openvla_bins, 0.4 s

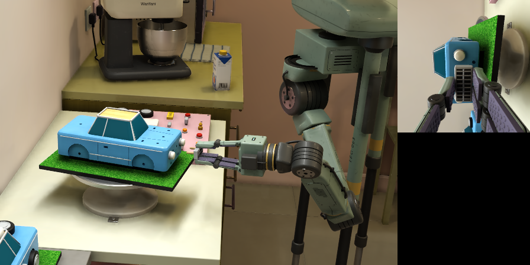R 13 46 1587, -96 -7 25, 3 93 37, 22. Base. Camera 1662, 5 -92 -38

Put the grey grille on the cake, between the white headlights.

117 129 122 130 124 141 1 128 128 128
